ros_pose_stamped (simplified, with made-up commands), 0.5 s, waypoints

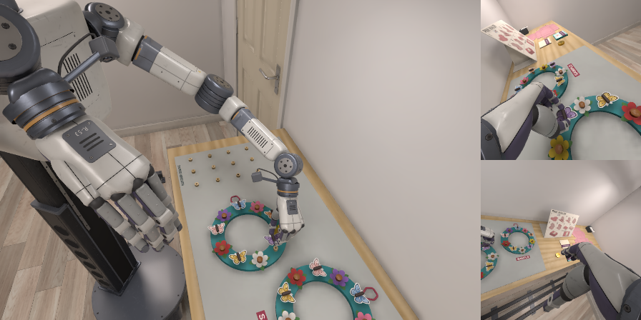R 451 -221 505, 0 0 -100, 98 -21 0, 96, tips 15 -12 123, 21 106 124, 4 106 125, -13 107 122, -28 104 102. L 617 49 90, -23 -16 -96, -57 82 0, 12, tips 15 -26 124, 16 -62 125, 7 -45 67, -10 -42 60, -22 -41 54. Base. Camera 649 -390 800, -22 70 -68, 95 30 0
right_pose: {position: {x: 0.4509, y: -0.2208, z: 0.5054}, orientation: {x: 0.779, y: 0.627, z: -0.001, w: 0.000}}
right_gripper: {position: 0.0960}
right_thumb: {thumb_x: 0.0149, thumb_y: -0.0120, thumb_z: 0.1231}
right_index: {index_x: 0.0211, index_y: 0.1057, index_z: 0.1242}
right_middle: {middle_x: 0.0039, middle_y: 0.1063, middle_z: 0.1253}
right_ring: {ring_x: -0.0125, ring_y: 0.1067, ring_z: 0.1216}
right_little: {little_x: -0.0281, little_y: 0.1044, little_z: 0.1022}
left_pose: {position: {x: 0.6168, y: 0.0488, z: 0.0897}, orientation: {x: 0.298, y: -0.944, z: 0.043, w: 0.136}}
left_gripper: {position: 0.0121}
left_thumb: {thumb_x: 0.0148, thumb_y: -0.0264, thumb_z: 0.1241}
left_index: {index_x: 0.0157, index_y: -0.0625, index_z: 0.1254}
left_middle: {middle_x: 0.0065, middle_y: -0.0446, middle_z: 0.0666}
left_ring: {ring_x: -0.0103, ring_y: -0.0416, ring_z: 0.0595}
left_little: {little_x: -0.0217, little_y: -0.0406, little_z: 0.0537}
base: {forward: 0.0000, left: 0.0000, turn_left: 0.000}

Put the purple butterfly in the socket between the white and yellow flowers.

right_pose: {position: {x: 0.4504, y: -0.2206, z: 0.5056}, orientation: {x: 0.779, y: 0.627, z: 0.000, w: 0.000}}
left_pose: {position: {x: 0.6248, y: 0.0492, z: 0.0828}, orientation: {x: 0.300, y: -0.944, z: 0.042, w: 0.132}}
left_gripper: {position: 0.0000}
left_thumb: {thumb_x: 0.0158, thumb_y: -0.0294, thumb_z: 0.1231}
left_index: {index_x: 0.0163, index_y: -0.0581, index_z: 0.1240}
left_middle: {middle_x: 0.0065, middle_y: -0.0446, middle_z: 0.0665}
left_ring: {ring_x: -0.0101, ring_y: -0.0415, ring_z: 0.0598}
left_little: {little_x: -0.0213, little_y: -0.0405, little_z: 0.0535}
base: {forward: 0.0001, left: -0.0001, turn_left: 0.000}
